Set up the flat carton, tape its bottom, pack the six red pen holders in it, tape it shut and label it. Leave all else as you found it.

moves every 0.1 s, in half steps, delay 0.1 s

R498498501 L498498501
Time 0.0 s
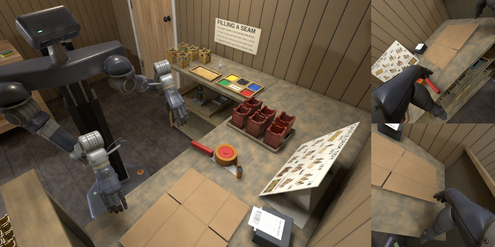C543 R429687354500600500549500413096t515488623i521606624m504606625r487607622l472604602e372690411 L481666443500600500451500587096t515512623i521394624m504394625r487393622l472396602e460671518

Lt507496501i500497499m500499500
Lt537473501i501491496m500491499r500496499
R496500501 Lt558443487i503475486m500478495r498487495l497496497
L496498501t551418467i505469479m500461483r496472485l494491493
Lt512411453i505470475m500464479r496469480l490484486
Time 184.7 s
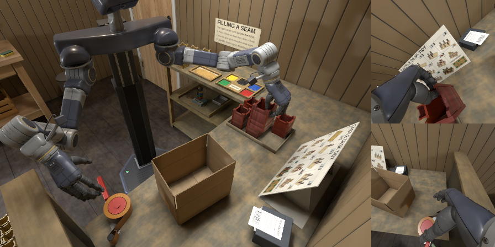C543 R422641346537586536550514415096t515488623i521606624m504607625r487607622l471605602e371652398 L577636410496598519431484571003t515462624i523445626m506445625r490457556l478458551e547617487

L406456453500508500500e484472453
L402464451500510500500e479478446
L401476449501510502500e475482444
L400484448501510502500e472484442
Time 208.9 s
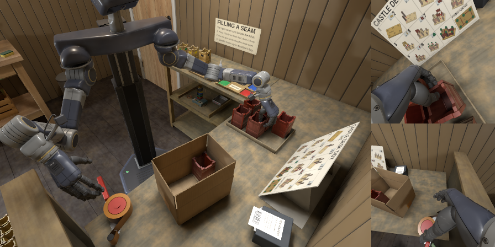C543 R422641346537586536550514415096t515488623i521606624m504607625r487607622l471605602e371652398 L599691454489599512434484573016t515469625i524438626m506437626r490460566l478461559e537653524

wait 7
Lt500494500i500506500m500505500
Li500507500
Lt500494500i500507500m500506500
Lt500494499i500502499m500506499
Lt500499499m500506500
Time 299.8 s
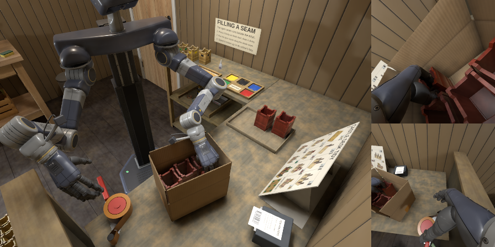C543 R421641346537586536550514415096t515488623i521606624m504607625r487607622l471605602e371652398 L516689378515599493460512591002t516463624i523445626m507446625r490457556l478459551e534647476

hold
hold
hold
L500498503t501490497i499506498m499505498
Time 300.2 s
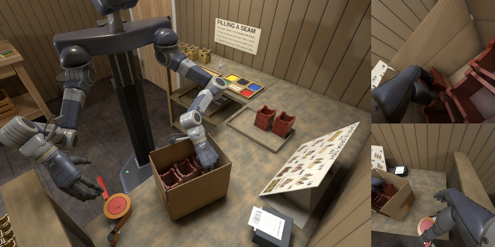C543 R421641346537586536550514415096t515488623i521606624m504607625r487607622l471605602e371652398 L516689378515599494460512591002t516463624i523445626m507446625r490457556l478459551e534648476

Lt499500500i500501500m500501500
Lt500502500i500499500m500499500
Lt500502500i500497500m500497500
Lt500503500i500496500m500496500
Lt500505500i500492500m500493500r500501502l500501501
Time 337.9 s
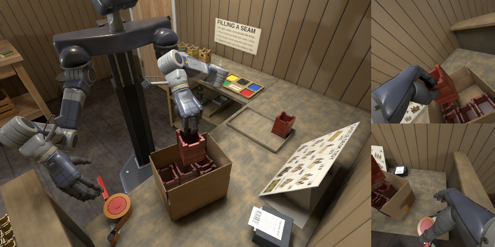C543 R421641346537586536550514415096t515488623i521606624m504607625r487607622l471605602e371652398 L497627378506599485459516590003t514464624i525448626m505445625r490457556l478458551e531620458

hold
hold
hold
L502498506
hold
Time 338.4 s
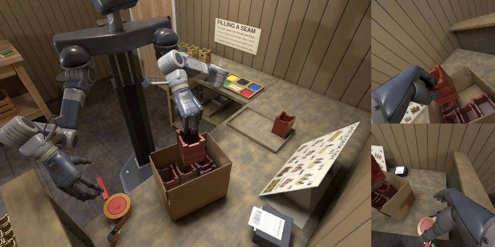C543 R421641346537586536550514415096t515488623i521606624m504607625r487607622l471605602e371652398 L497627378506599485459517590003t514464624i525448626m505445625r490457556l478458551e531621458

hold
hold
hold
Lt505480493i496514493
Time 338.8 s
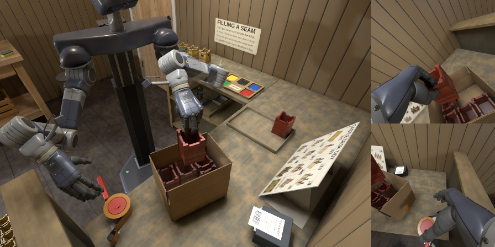C543 R421641346537586536550514415096t515488623i521606624m504607625r487607622l471605602e371652398 L497627379506599485459517590003t514464624i525448626m505445625r490457556l478458551e531621459

hold
hold
hold
hold
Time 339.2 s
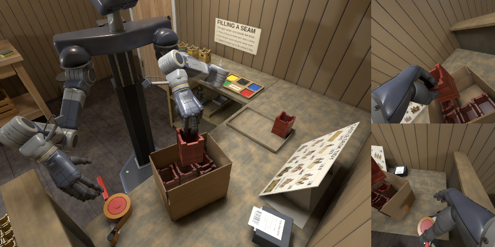C543 R421641346537586536550514415096t515488623i521606624m504607625r487607622l471605602e371652398 L497627379506599485459516590003t514465625i526449625m505445625r490457556l478458551e531621459

hold
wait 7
Lt506479492i494513494
hold
hold
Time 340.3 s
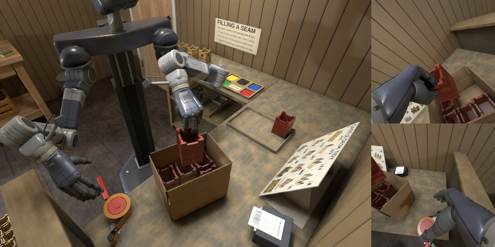C543 R421641346537586536550514415096t515488623i521606624m504607625r487607622l471605602e371652398 L497627379506599485459517590003t515464625i524449625m505445625r490457556l478458551e531621459

hold
hold
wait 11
Lt504480493
hold
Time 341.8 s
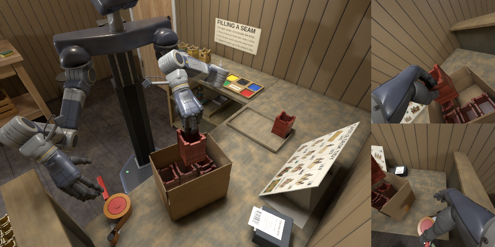C543 R421641346537586536550514415096t515488623i521606624m504607625r487607622l471605602e371652398 L497627379506599485459516590003t515464625i523448625m505446625r490457556l478458551e531621459

hold
hold
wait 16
Lt503480493i497515493m500508496
hold
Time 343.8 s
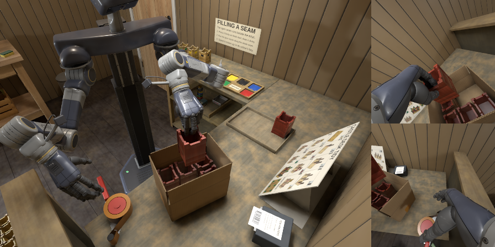C543 R421641346537586536550514415096t515488623i521606624m504607625r487607622l471605602e371652398 L497627379506599485459516590003t515464625i523448625m505446625r490457556l478458551e531621459

hold
hold
hold
hold
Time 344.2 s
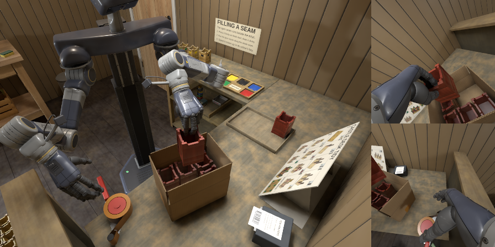C543 R421641346537586536550514415096t515488623i521606624m504607625r487607622l471605602e371652398 L497627379506599485459516590003t514465625i525449625m506446625r490457556l478458551e531621459

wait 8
Lt505479492i495514493
hold
hold
hold
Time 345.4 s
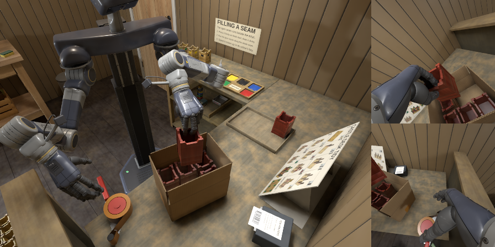C543 R421641346537586536550514415096t515488623i521606624m504607625r487607622l471605602e371652398 L497627379506599485459517590002t514465625i527451624m506445625r490457556l478458551e531621459

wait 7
Lt506479492
hold
hold
hold
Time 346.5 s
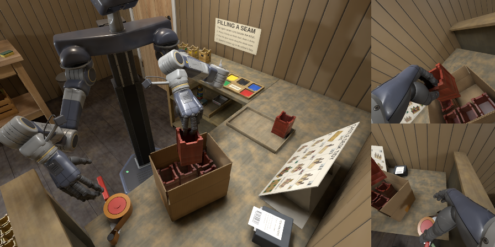C543 R421641346537586536550514415096t515488623i521606624m504607625r487607622l471605602e371652398 L497627379506599485459516590002t515465625i527451624m506446625r490457556l478458551e531621459

hold
hold
hold
hold
Lt507478492m500509495
hold
hold
Lm499508496
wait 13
Lt508478492m499509495
hold
hold
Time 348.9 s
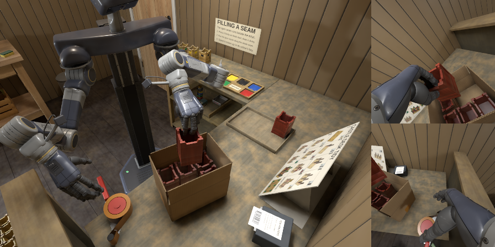C543 R421641346537586536550514415096t515488623i521606624m504607625r487607622l471605602e371652398 L497627379506599485459517590003t516466625i527451624m507446625r490457556l478458551e531621459

hold
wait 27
Lt508477491
hold
hold
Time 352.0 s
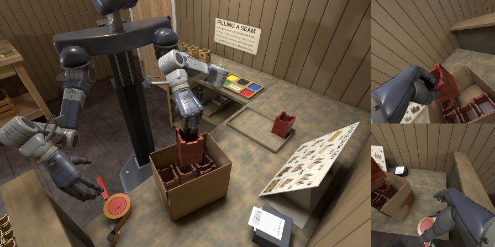C543 R421641346537586536550514415096t515488623i521606624m504607625r487607622l471605602e371652398 L497627379506599485459516590003t517466625i527450624m506446625r490457556l478458551e531621459

hold
hold
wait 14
L502510499502494499500
L501524492502486499500
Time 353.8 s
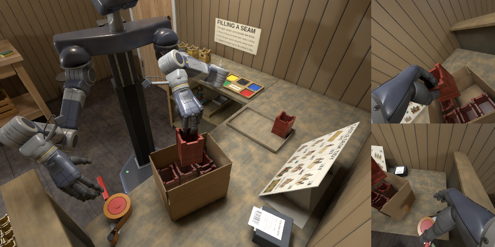C543 R421641346537586536550514415096t515488623i521606624m504607625r487607622l471605602e371652398 L498627378507599485458516589003t517465625i527450624m506446625r490457556l478458551e531621458

L503542483502482499500
L504558478503478500500
L506576477506482501500
L508592477506488501500e488536496
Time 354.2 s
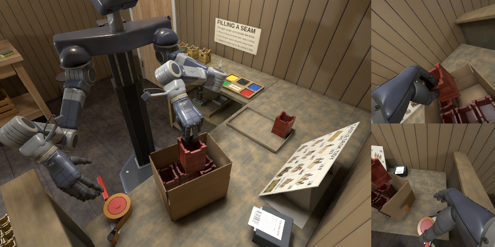C543 R421641346537586536550514415096t515488623i521606624m504607625r487607622l471605602e371652398 L498639374508599489446514583003t517465625i527450624m506446625r490457556l478458551e527626455

L507600483504494502500e493542505
L505604489503498500500e495548511
L502606496e494556516
L501604502e494554519
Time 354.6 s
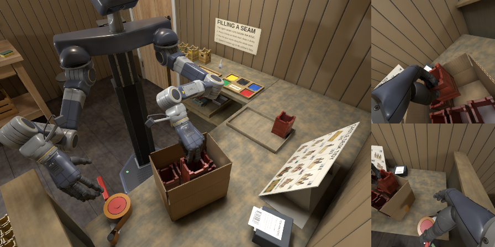C543 R421641346537586536550514415096t515488623i521606624m504607625r487607622l471605602e371651398 L500661370508599493443510581003t517465625i527450624m506446625r490457556l478458551e526636457

L501594504e497546519
L501580504
L502560506
L503542508
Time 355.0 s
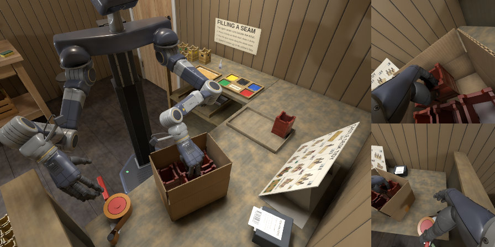C543 R421641346537586536550514415096t515488623i521606624m504607625r487607622l471605602e371652398 L500681370508599493443510581003t517465625i527450624m506446625r490457556l478458551e525645461

L503530508
L502524506
L502518506
L499514506
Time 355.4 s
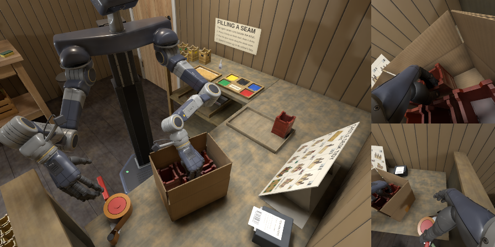C543 R421641346537586536550514415096t515488623i521606624m504607625r487607622l471605602e371651398 L500688371508599493443510581003t517465625i527450624m506446625r490457556l478458551e524648463

hold
L500504503
hold
hold
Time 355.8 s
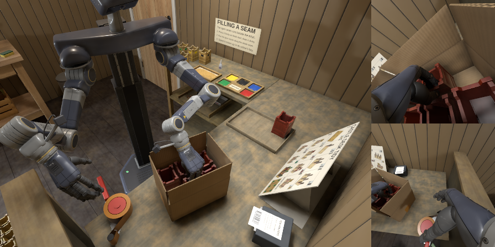C543 R421641346537586536550514415096t515488623i521606624m504607625r487607622l471605602e371652398 L500689372508600494443509581003t517465625i527450624m506446625r490457556l478458551e524649463

hold
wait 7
L500500503t505483495i494510496m500506497
Lt502495499i498502499m500502499
Lt500501500i500499500m500499500
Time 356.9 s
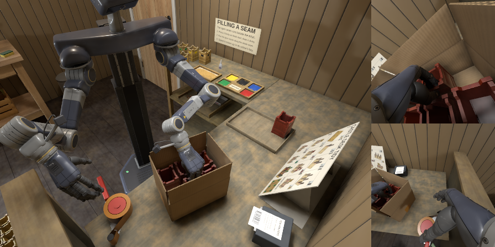C543 R421641346537586536550514415096t515488623i521606624m504607625r487607622l471605602e371652398 L500689372508600494443509581003t517466625i527449625m507446625r490457556l478458551e524649463

Lt500502500i501498499m500497500
Lt500503500i501497500m500496500
L500500503497500500500t500504500i501495500m500495500
Lt499505499i500491500m499495500r500501502l500501501
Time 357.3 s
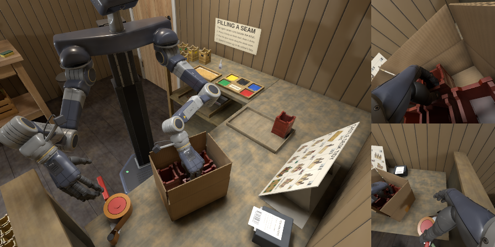C543 R421641346537586536550514415096t515488623i521606624m504607625r487607622l471605602e371652398 L500689372508600494443509581009t517468625i528446625m507443625r490457556l478458551e524649463

Li498493500r500502506l501502505
Lt498505499i496495500m500498500r500502504l500502504
Lt498505500i497498501m500499500r500502507l501502504
Lt498505501i498499501l500501505
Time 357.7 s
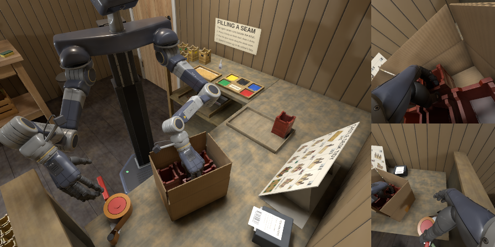C543 R421641346537586536550514415096t515488623i521606624m504607625r487607622l471605602e371652398 L500689371507600494443509581016t516469623i526438625m506438625r490459560l478460555e524649463

Lr500500505
Li499500500r500500502
Lt499505501r500500501
hold
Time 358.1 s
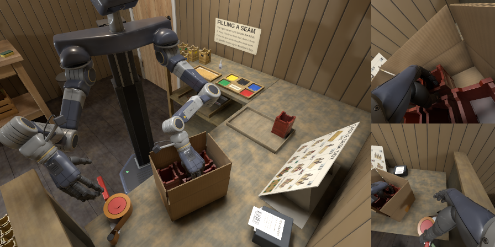C543 R421641346537586536550514415096t515488623i521606624m504607625r487607622l471605602e371652398 L500689371507600494443509581017t515470624i524438626m506438625r490460566l478461559e524649463

L499500506t499505501
L499496506
L499488506
L501476504t499504501e505486497
L500462503e507480493
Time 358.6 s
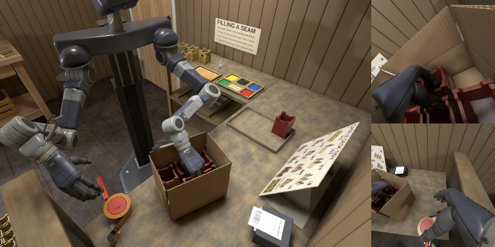C543 R421641346537586536550514415096t515488623i521606624m504607625r487607622l471605602e371651398 L500688372507600494443509581020t514473624i524438625m506438625r490460566l478461559e525648463

L501448502e506474488
L500430503t501495500
L499412506497500500500
L498402511496500498500t501495499
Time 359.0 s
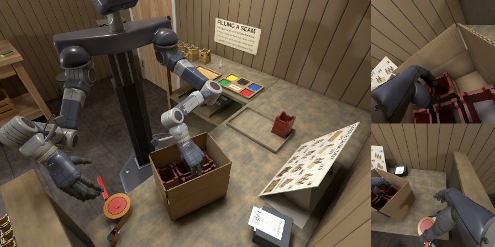C543 R421641346537586536550514415096t515488623i521606624m504607625r487607622l471605602e371651398 L500675372508599493443510581020t514473625i524438625m506438625r490460566l478461559e527641460

L500398517496500498500e512452489
L508406526496500498500e519454499
L525422536496498498500
L549450549496498498500
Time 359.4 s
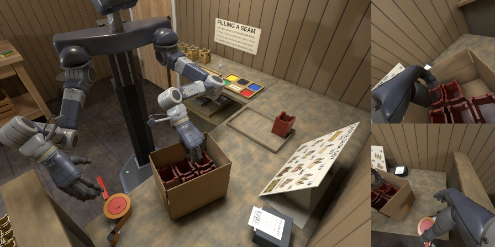C543 R421641346537586536550514415096t515488623i521606624m504607625r487607622l471605602e371652398 L501654376510599489443514581016t515469624i524438625m506438625r490460566l478461559e530633461

L569472557497498500500
L584488564e547510574
L590496566500498500500e545512586
L593500567500498500500e537518588
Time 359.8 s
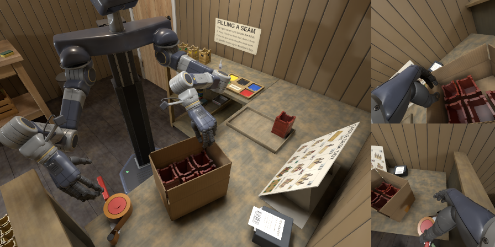C543 R421641346537586536550514415096t515488623i521606624m504607625r487607622l471605602e371651398 L517649388510599488442516580016t515469624i524438625m506438625r490460566l478461559e540635477

L593500567500498500500e529522590
L591502568500498500500e520520588
L591504568500498500500e513520588
L591506568500496500500e506522586
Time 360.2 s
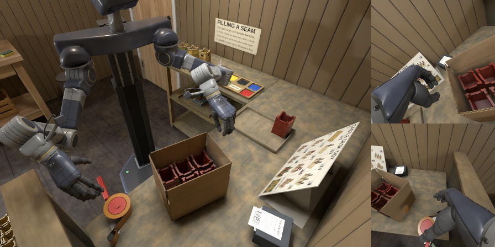C543 R421641346537586536550514415096t515488623i521606624m504607625r487607622l471605602e371652398 L537649403510599488441516579016t515469624i524438625m506438625r490460566l478461559e545639497

L591508568e498522582
L590510566500498500500e493520578
L590512566500498500500e490516570
L590512566500498500500e488516567
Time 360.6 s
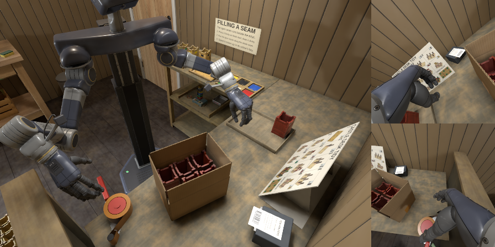C543 R421641346537586536550514415096t515488623i521606624m504607625r487607622l471605602e371651398 L555651416510599488439516578016t515469624i524438625m506438625r490460566l478461559e544643511

L590512566500496500500e486514556
L590512566e486512549
L591512568500498500500e487508544
L591512568e488504535
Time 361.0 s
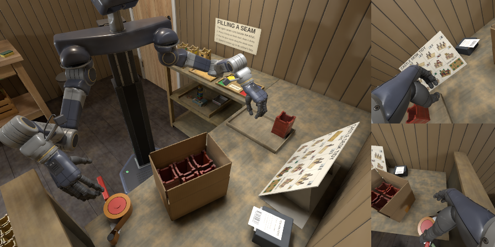C543 R421641346537586536550514415096t515488623i521606624m504607625r487607622l471605602e371652398 L578654432510599488438516577016t515469624i524438625m506438625r490460566l478461559e540646526

L590512566499498498500e491500529
L589512565499496498500e493498522
L590510566e499494516
L590510566500498500500e501490509
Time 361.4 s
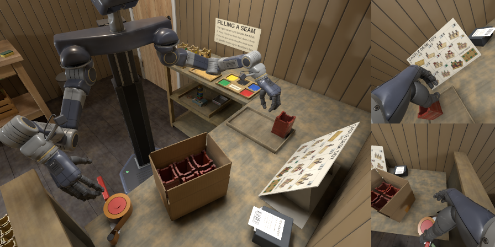C543 R421641346537586536550514415096t515488623i521606624m504607625r487607622l471605602e371652398 L598657447510599488436516575016t515469624i524438625m506438625r490460566l478461559e539646532

L587512566500496500500e505486504
L582510562e509482499
L572508554499498498500e510484493
L555506540e509486491
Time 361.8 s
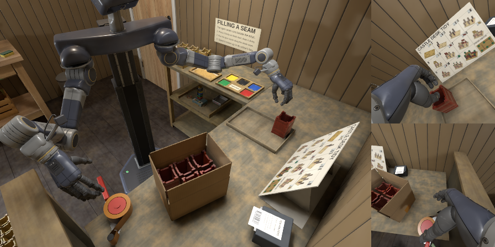C543 R422641346537586536550514415096t515488623i521606624m504607625r487607622l471605602e371652398 L617660461510599488435516574016t515469624i524438625m506438625r490460566l478461559e540642532

L534504528
L515500514
hold
hold
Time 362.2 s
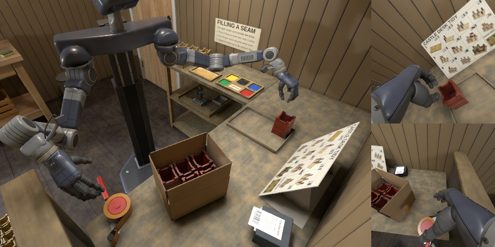C543 R422641346537586536550514415096t515488623i521606624m504607625r487607622l471605602e371651398 L624661466510599487435516574016t515469624i524438625m506438625r490460566l478461559e541641531

hold
hold
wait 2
L494498499
hold
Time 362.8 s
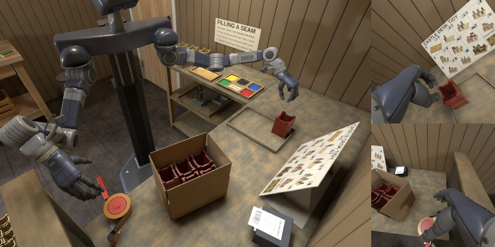C543 R422641346537586536550514415096t515488623i521606624m504607625r487607622l471605602e371651398 L624661466511599487435517574016t515469624i524438625m506438625r490460566l478461559e541641531

hold
L498496501
hold
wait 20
L497514502
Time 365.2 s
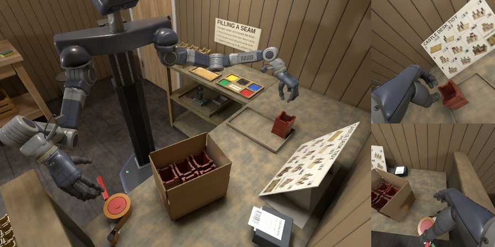C543 R422641346537586536550514415096t515488623i521606624m504607625r487607622l471605602e371651398 L624661465511599487435517574016t515469624i524438625m506438625r490460566l478461559e541641531

L497532502500498500500
L497552502
L496566501500498500500
L496572501
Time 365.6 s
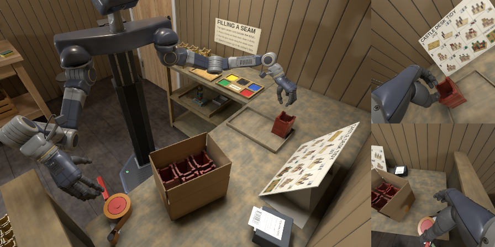C543 R422641346537586536550514415096t515488623i521606624m504607625r487607622l471605602e371651398 L624672466511599488434516573016t515469624i524438625m506438625r490460566l478461559e539647531

L497568502500498500500e486526498
L497558502
L497546502
L497538500
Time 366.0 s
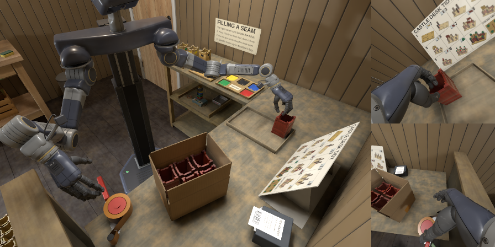C543 R422641346537586536550514415096t515488623i521606624m504607625r487607622l471605602e371651398 L623685466511599488433516572016t515469624i524438625m506438625r490460566l478461559e536652530

L498528501
L497520502
L498512501
L498506501
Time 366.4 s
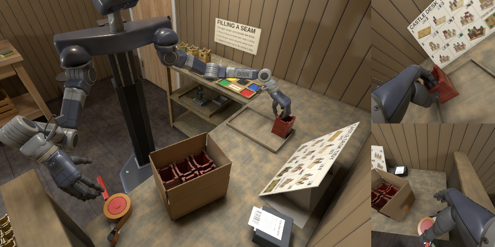C543 R422641346537586536550514415096t515488623i521606624m504607625r487607622l471605602e371651398 L624691466511599488433516572016t515469624i524438625m506438625r490460566l478461559e535654529

hold
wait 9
Lt500498500i500504500m500503500
Lt500497500i500505500m500505500
Lt500497500i500505500
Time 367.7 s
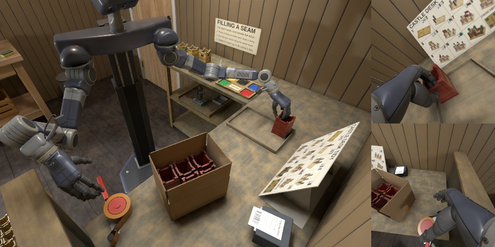C543 R422641346537586536550514415096t515488623i521606624m504607625r487607622l471605602e371651398 L624691466511599488433516572012t515468624i524441626m506440625r490460566l478461559e535655529

Lt500497500i500506500m500505500
Lt500497500i500506500m500505500
Lt500497500i500506500m500505500
Lt500501500i499502499m500501500
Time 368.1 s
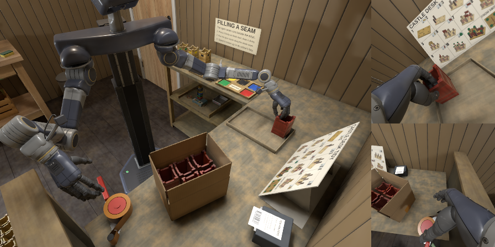C543 R422641346537586536550514415096t515488623i521606624m504607625r487607622l471605602e371651398 L624691466511599488433516572005t515466624i524446626m506445626r490460566l478461559e535655529

Lt501493498i498504498m500502498
Lt502484494i498507496m499506496r500500497l501499498
Lt502478492i498510496m499509495
Lr500500497l501499497
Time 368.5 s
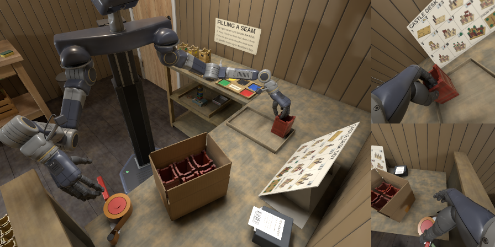C543 R422641346537586536550514415096t515488623i521606624m504607625r487607622l471605602e371651398 L624691466511599488433516572003t515464624i524447625m506446625r490460564l479461558e535655529

Lr500500497
Li497510496r500500497l500500498
Lr500500497l500500498
Lr500500497l500500498
hold
Lr500499497l500499498
hold
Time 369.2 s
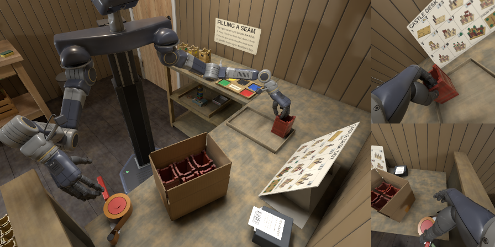C543 R422641346537586536550514415096t515488623i521606624m504607625r487607622l471605602e371651398 L624691466511599488433516572003t515464624i523446626m506446625r490459558l478460553e535655529

hold
L496488501r499499499l500499498
L496480501
L498460501
L498440501r500498499
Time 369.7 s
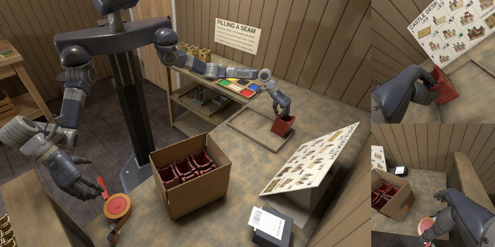C543 R422641346537586536550514415096t515488623i521606624m504607625r487607622l471605602e371651398 L623689466510599488433516572003t515464624i523446626m506446625r490458556l478458551e535653529

L498416501e519464509
L496402501e522454511
L490394497
L480398489
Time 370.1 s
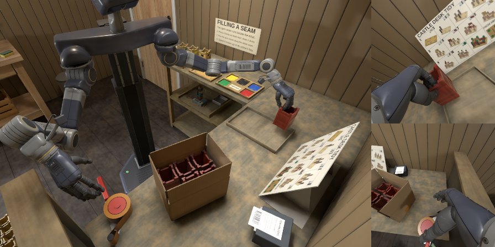C543 R422641346537586536550514415096t515488623i521606624m504607625r487607622l471605602e371652398 L623670466511599488433516572003t515463624i523446626m506446625r490457556l478458551e539645532

L461414476500502500500
L442432462500504500500
L424448451500506500500e502490506
L412458444500506500500e501494504
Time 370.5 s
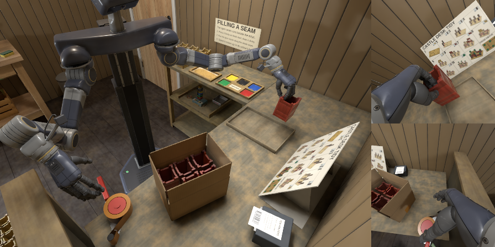C543 R422641346537586536550514415096t515488623i521606624m504607625r487607622l471605602e371652398 L614653459511599488434516574003t515463624i523446626m506446625r490457556l478458551e541640533

L405466442500506500500e500500497
L404466440500506500500e505498487
L403468438498508501500e509494481
L403466438498508501500e513486474
